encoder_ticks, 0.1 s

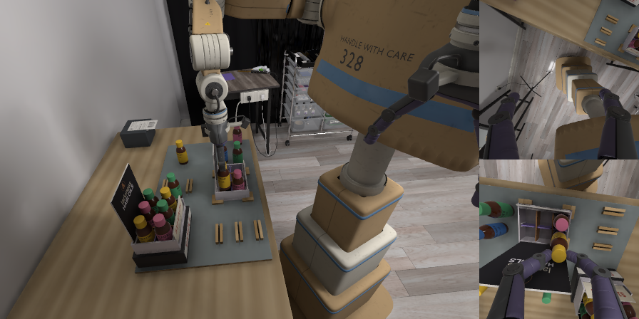R joints 99 22 -117 101 -66 4 96, 378 -202 149, -1 0 -100, 32 95 -1, 18, tips 0 -18 146, 0 17 146. L joints 137 31 -96 138 -70 40 -68, 242 192 376, 0 0 -100, 0 -100 0, 126, tips 0 75 146, 0 -74 147. Torso joints 645. Base. Camera 564 300 591, -34 -70 -63, -88 47 -4
3171,2304,717,3193,1302,2091,3137,18,0,-18,146,0,17,146,3605,2400,956,3612,1247,2504,1270,126,0,75,146,0,-74,147,645,0,0,2048

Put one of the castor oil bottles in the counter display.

3151,2300,710,3179,1313,2076,3127,3,0,-6,141,0,-1,138,3605,2400,956,3613,1247,2504,1270,126,0,75,146,0,-74,147,645,0,0,2048
